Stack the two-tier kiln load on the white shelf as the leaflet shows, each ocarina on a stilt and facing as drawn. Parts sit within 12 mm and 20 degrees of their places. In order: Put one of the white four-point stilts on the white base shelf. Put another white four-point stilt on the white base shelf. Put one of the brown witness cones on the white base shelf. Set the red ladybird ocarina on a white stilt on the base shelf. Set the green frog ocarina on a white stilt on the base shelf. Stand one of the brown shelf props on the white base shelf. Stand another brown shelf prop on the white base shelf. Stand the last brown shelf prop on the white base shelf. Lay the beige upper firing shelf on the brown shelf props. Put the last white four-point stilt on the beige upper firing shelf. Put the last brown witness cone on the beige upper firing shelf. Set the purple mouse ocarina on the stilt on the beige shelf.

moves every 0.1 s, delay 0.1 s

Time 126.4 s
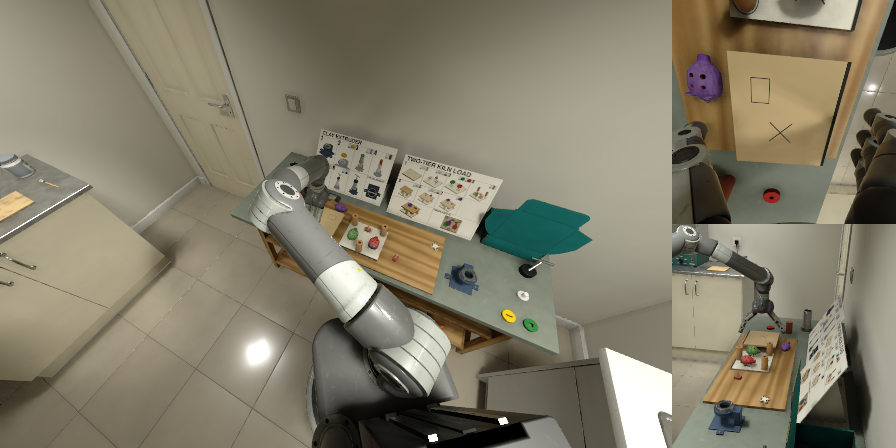C553 R483710421500600500459500409152t500390665i530607667m500607667r470607667e470598332

hold
hold
hold
hold
R500508500
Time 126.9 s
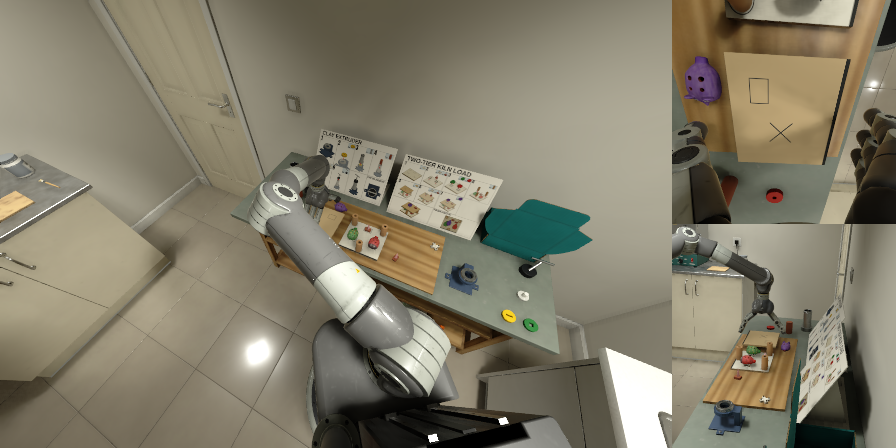C553 R483710420500600500458500409152t500390664i530607667m500607667r470607667e469599332

R500517499
R500521499
R500520500
R500515500
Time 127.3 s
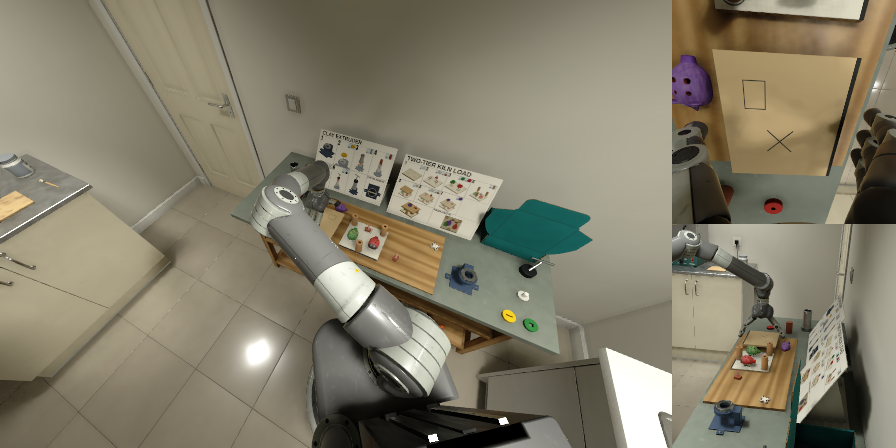C553 R483717420500600500458500409152t500390664i530607667m500607667r470607667e469603333

R500509500
R501504500
hold
R500500500
